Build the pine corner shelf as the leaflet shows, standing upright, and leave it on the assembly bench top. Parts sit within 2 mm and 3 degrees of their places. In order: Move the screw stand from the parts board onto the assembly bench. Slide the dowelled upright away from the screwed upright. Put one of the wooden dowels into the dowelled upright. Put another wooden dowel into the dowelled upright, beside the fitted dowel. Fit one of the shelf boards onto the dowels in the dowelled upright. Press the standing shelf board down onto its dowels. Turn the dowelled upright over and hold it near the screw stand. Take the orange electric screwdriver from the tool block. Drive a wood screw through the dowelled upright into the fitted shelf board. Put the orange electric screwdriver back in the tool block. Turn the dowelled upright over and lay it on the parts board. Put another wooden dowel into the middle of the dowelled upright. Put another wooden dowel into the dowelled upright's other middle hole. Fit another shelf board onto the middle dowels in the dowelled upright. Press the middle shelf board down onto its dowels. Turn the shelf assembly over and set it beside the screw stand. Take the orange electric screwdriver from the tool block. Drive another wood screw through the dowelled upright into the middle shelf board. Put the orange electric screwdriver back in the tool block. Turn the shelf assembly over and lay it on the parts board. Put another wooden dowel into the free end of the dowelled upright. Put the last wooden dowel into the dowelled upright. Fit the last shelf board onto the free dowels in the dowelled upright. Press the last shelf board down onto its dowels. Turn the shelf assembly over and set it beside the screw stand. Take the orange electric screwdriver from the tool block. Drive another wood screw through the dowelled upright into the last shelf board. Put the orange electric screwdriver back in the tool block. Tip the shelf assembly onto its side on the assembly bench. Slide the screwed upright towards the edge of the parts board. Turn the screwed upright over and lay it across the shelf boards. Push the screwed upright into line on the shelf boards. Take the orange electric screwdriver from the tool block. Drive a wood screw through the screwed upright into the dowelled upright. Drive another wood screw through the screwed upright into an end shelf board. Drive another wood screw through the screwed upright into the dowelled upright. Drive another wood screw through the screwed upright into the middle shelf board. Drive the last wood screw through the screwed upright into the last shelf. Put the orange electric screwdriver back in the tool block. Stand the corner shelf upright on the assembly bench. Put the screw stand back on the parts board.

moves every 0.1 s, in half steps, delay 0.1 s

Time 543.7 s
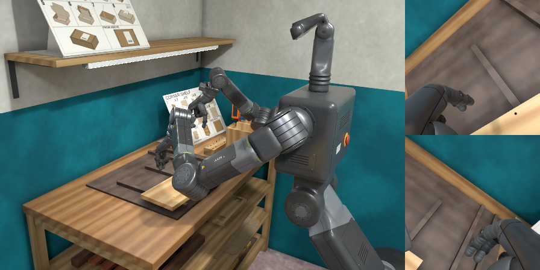C520 R499619607511598485415517550038t515520624i523573625m506573625r490540566l478539560e572616624 L475651570525596485583471451096t515511623i524396625m506395625r490461572l479462568e496628493

Ll501500498
R499500496499500498500 L499498496499500498500t500497501i500502500m500503500l500499497
R488516483496502495500e491490499 L487496479500500494500t500492501i500507500m500509500l500499497
R474534467494502489500e485480501 L470494462502500489500t500487501i500509499m500513500
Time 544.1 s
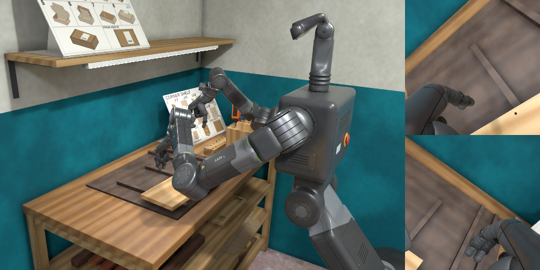C520 R499619607511598485415517550038t515520624i523573625m506573625r490540566l478539560e572616624 L475651569525596485582471451096t515512623i524399626m506394625r490460567l479462562e496628493

R462550450490502484500e475470496 L455494443503498484500t500488500i500507499m500513500
R453560438487502481500e466466486 L448494433502498482500t499489500i500508499m500512500
R448568433487504481500e458464476 L441492425504498480500t499488500i500511500m500512500
R448570435487504481500e451462468 L438492424504498480500t500486500i500512500m500512500
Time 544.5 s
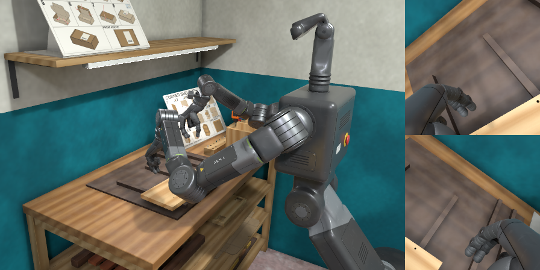C520 R492629598522595478418530550038t515520624i523573625m506573625r490540566l478539560e567611623 L467650559535593486579463452073t515497624i523409625m506410625r490460567l478461560e494627485

R451566438487504481500e449470456 L444492428504498480500t500488500i500512500m500512500
R456558445490504482500e451486443 L451492438502498482500t500499500i500502500m500503500
R464548455492504488500e459498442 L462492452502498487500t501487498i500507499m500506498r500499498l501500499
R473536465493502492500 L470494462501498489500t500501500i500502500m500502500r500500499l501500500
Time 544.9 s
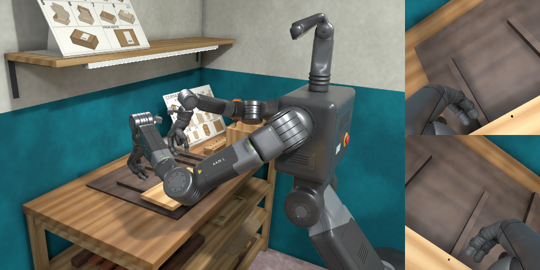C520 R482643584535589470426546549038t515520624i523573625m506573625r490540566l478539560e557605613 L455649544548587489574453452047t515484624i523423625m506423625r490460567l478461560e491624477

R490518482 L487494479t500497500i500505500m500504500
R500506494499500498500 Lt501488498i500506499m500505499l500500499
Lt503466490i499516497m499515496r500500497l500500498
Lt500498500i500501500m500501500r500499500l500500501
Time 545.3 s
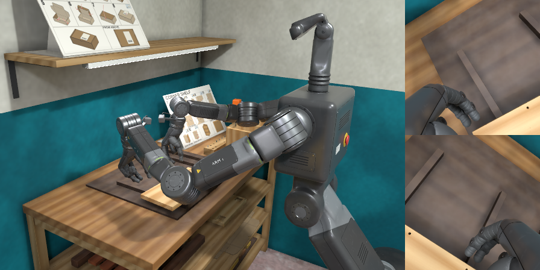C520 R478649579538586467428551548038t515520624i523573625m506573625r490540566l478539560e553605607 L451648539553584490572449452037t515479624i523427625m506427624r490460566l479461559e489622475

Lt499512502i500495501m500496502r500500501l500500501
Lt498520505i501491502r500500502
R503496501
L503498501
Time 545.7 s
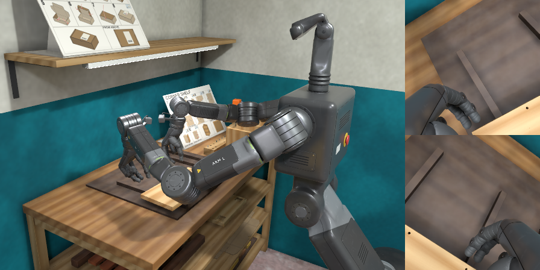C520 R478649579538586467428551548038t515520624i523573625m506573625r490540566l478539560e553605607 L451648539553584490572449452034t515477624i523428625m506428625r490460566l478461560e490622475

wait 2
R503498501
hold
R503510501497500499500 L502510499499500498500
R502532499494500494500e496496493 L502530499496500493500
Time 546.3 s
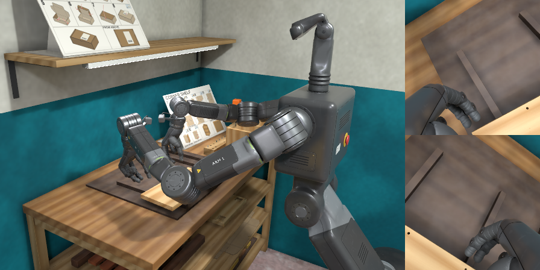C520 R478649580538586467428551548038t515520624i523573625m506573625r490540566l478539560e553605607 L451649539553584490572449452038t515480624i524427625m506427625r490460566l478461560e490622475

R504548499492502488500e491492486 L504548501492502488500
R503552501492502488500e487492481 L503552501491502486500
R506554498490500489500e488500479 L504552501491500486500
R509550497490500489500e488500477 L509548497492500488500
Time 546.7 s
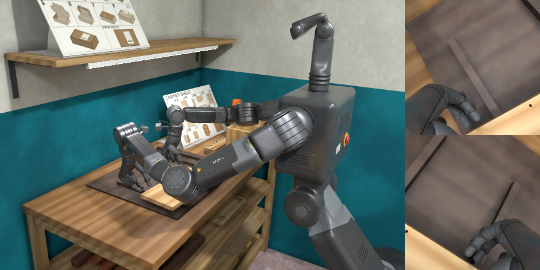C520 R478659579545581461433559545038t515520624i523573625m506573625r490540566l478539560e551604604 L451659539560579485566441455038t515480624i524427625m506427625r490460566l478461560e490622478

R516536490493500492500e494502489 L520538489494500494500
R526518485e508502516 L530520481497500497500
R531506485e514506527 L528506484
Re507502514 L518502490m500498501
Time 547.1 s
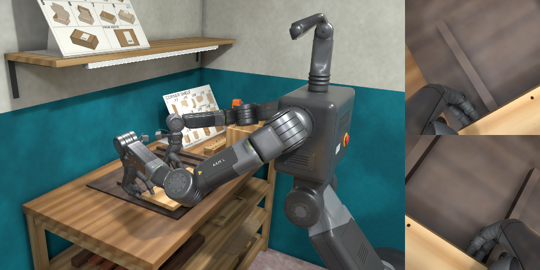C520 R482665577549577458436564542037t515520624i523573625m506572625r490540566l478539560e551605604 L455665536564575482564436457037t515480624i524426626m506429625r490460566l478461560e492625478

hold
Rm500502500 Lm500497501
hold
R504500501m500501500 Lt500499500i500501500m500498501
Rt500505500i500495500m500496501 L504500499t500495500i500506500m500504501
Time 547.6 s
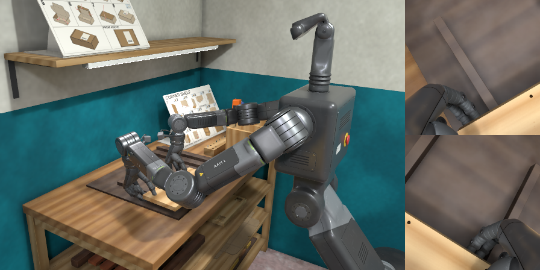C520 R483665576549577459436564543037t515520624i524574625m506572625r490540566l478539560e552605606 L456665536563575482564436457037t515480624i524426626m507429625r490460566l478461560e492626476

R502498499
Ri500498500m500496500e496490499 L502498499t500495500i500501500m500505500
Rt500501500i500502500m500494500 L503494501t500499500m500506500
R503494501t500499500i500502500m500494500 L503492501t500501500m500506500
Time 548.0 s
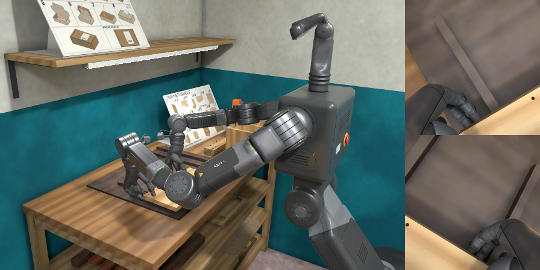C520 R483666576549577458436564542030t515524624i524571626m507568625r490540566l478539560e552604606 L456666536564575482563436457029t515476625i524430626m507434626r490460566l478461560e492626476

R503494501t501512497i499492498m499494497 Lt501487497i499509498m499506497r500500499
R503492501t504534487i498481495m499486493r500501498l501501498 L503492501t504465487i498520495m499515492r500500497l501500498
Rt507550473i497472490m499478487r500500497 L503494501501500502500t507449472i496528489m498523486
Rt508550470i497473489m499475486l501501497 L503494501t507449469i496528489m499525485r500500497l501500497
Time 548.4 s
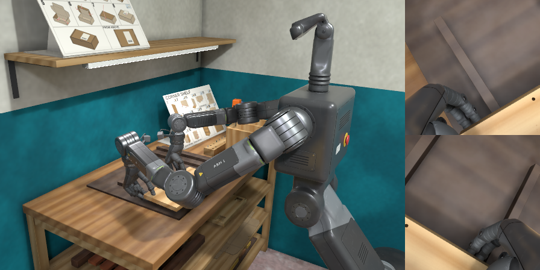C520 R483665576549576458436564542023t515528623i523568625m506564625r490540565l479539559e552603606 L456664536564575482563435457023t515472624i524433625m507437625r490460564l479461559e492626477

R502498499t507549471i497472489m497474485r500500497 Li497528488r500500497l501500497
Rr500500497l500500498 Lt506452470m497525485
R501502502t507546472m498474485l500500498 L500502500t507454472r500500497l500500498
Rr500500497l500500498 Lm500526485r500500497l500500498
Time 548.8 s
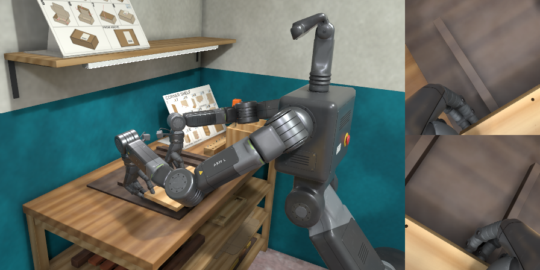C520 R483664576551575457438566542018t515531622i529566625m505563625r490540561l479540556e551603605 L456663536565573481562434458018t516468622i520434625m505437625r490460561l479461555e492625478

R500500500 L500502500
R500500500503498509500r500501497l500501498 Lt505456473r500499498l500499498
hold
hold
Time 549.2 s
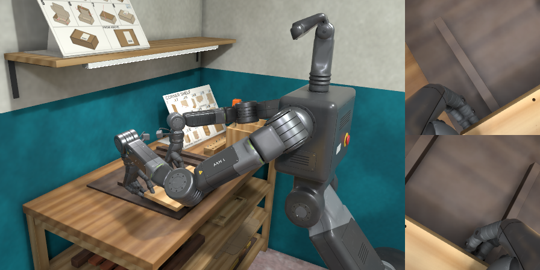C520 R483663576551575457438566542017t516531622i530565625m508562625r490541558l479540553e551602605 L456663536565573481562434458017t517468623i521435625m506438625r490460558l479460553e492625478

Rt507547471i490474488m497476486r499501498l500501498 Lt504455472r500499498l500499498
hold
R498496501 L500496500504500507500
R497476503504498511500t508546472i493473488r500502499 L501478502507500508500t503455473m498525484r499498499l500499499
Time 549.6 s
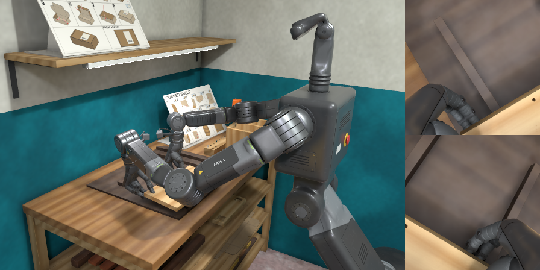C520 R483663576551575457438566542017t515532622i527565625m507563625r490542556l478542551e551602605 L456663536565573481562434458017t517468623i521435625m506438625r490459556l478459551e492625478

R494452506507498514500e508474529 L499454503508498512500
R492432509511498520500 L499436503512498517500
R496422508515500525500i502477490m498476485 L501426502514498523500e490482459
R504420505518500528500t508542474i503477490m499475485 L504422501518498528500
